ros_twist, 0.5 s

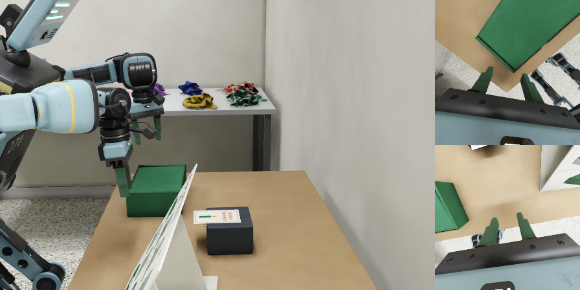R 471 -312 162, 10 0 -99, 2 -100 0, 40. L 473 100 171, 7 0 -100, -86 -50 -6, 60. Base. Camera 680 -1402 582, 1 96 -28, 100 -1 -1

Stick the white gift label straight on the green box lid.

right_twist: {linear: {x: 0.035, y: 0.002, z: -0.014}, angular: {x: -0.19, y: -0.15, z: 0.42}}
right_gripper: {position: 0.040}
left_twist: {linear: {x: -0.018, y: 0.094, z: -0.002}, angular: {x: -0.03, y: 0.00, z: 0.45}}
left_gripper: {position: 0.060}
cmd_vel: {linear: {x: 0.000, y: 0.000}, angular: {z: 0.000}}
